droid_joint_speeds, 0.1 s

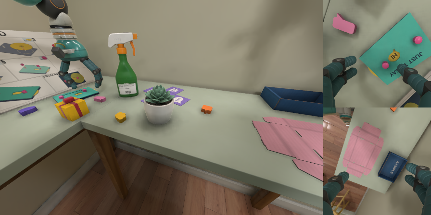R joints 116 111 -60 119 119 -107 39, 364 -376 305, 0 0 -100, 100 3 0, 100, tips 0 -59 146, 12 58 146, -12 58 147. L joints 115 60 -102 73 -72 68 125, 619 247 43, 0 -4 -100, -3 100 -4, 72, tips 0 45 146, 12 -44 146, -12 -44 146. Torso joints 379. Base. Head -6 31. Camera 184 -9 185, 85 -8 -52, -10 -100 0

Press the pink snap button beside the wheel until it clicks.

[0.00, 0.00, 0.00, 0.00, 0.00, 0.00, 0.00, 0.20, 0.000, 0.000, 0.000, 0.000, 0.000, 0.000, 0.000, 0.000, 0.000, 0.00, -0.06, 0.07, -0.07, 0.08, 0.01, -0.02, 0.43, 0.000, 0.000, 0.000, 0.000, 0.000, 0.000, 0.000, 0.000, 0.000, 0.000, 0.000, 0.000, 0.00, 0.00, 0.00]
